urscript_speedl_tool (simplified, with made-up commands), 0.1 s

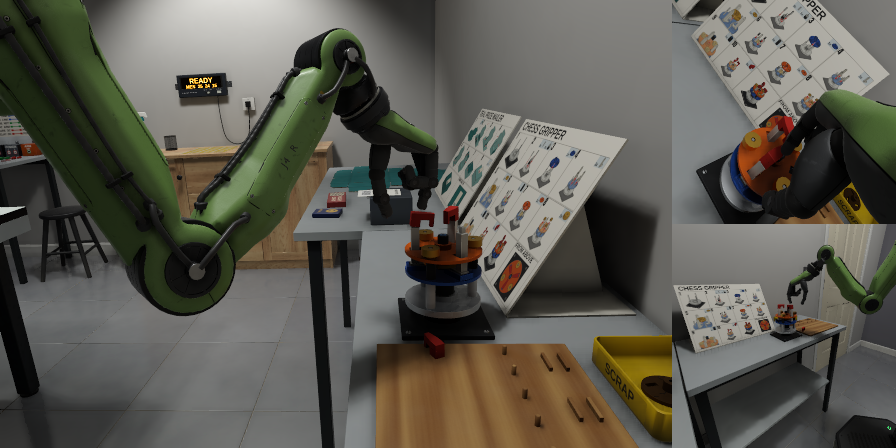R 89 162 652, 3 100 2, 90 -4 43, 27, tips 15 18 124, 15 76 126, 7 43 74, -10 40 66. Base. Camera 352, -1 27 96, 100 5 0

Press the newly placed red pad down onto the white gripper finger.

speedl(in_tool([0.006, -0.023, 0.000, 0.08, -0.37, -0.54]), a=5)
rq_move(183)
set_thumb([0.000, 0.000, 0.000])
set_index([0.000, 0.000, 0.000])
set_middle([0.000, 0.000, 0.000])
set_ring([0.000, 0.000, 0.000])
set_base([0.000, 0.000, 0.00])
